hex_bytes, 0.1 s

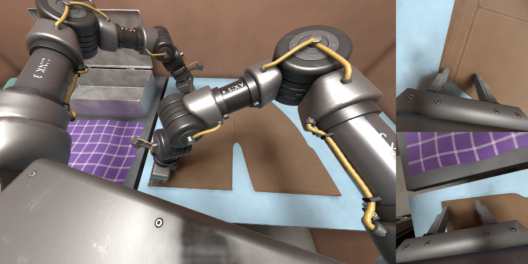R -140 479 179, -39 92 2, 5 0 100, 60. L -13 478 548, 41 91 -1, -5 0 -100, 60. Base. Head 17 54. Camera 1350, 0 81 58, 100 0 0

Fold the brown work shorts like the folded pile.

7F78038158008008007437FA7FF80C80080080074C800800800800800
